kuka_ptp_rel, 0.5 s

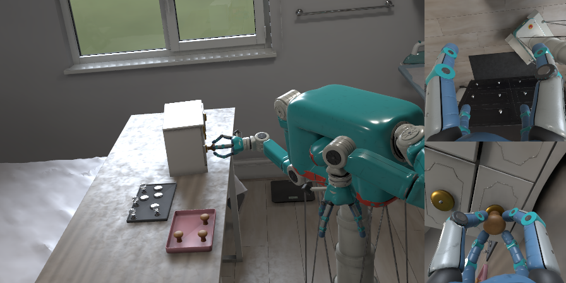R joints -8 -2 95 104 95 -64 131, 133 -706 81, 85 -53 0, 25 40 -88, 33, tips 0 -23 123, 23 0 123, 0 23 123, -23 0 123. L joints 67 68 -40 126 -79 107 -17, 376 253 249, 0 1 -100, 0 -100 -1, 126, tips 0 73 123, 73 0 123, 0 -73 123, -73 0 123. Torso joints 490. Base. Camera 1285 1073 1065, -49 -77 -41, -81 58 -11

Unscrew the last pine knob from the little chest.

R: PTP_REL {A1 0.00, A2 0.11, A3 0.00, A4 -0.20, A5 0.03, A6 -0.01, A7 -0.10}
R: GRIP(14.1)
R: SET_thumb({thumb_x 0.0, thumb_y 7.1, thumb_z -3.6})
R: SET_index({index_x -10.4, index_y 0.0, index_z -4.8})
R: SET_middle({middle_x 0.0, middle_y -10.4, middle_z -5.1})
R: SET_ring({ring_x 11.0, ring_y 0.0, ring_z -6.2})
